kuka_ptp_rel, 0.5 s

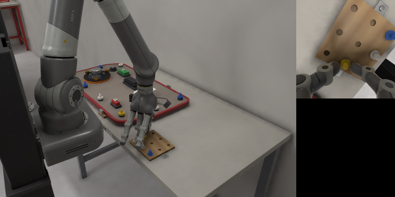R joints -37 14 -39 145 3 34 123, 347 -19 900, -8 -6 -100, -80 -59 10, 19, tips 0 -23 175, 30 123 159, 0 19 178, -30 124 157. Torso joints 762. Base. Camera -52 -757 1516, 43 76 -48, 86 -50 -2

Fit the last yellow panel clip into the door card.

PTP_REL {A1 0.42, A2 0.50, A3 0.37, A4 -0.02, A5 0.76, A6 -0.44, A7 -0.50}
GRIP(3.3)
SET_thumb({thumb_x 0.0, thumb_y 5.5, thumb_z -0.1})
SET_middle({middle_x 0.0, middle_y -6.3, middle_z 0.1})
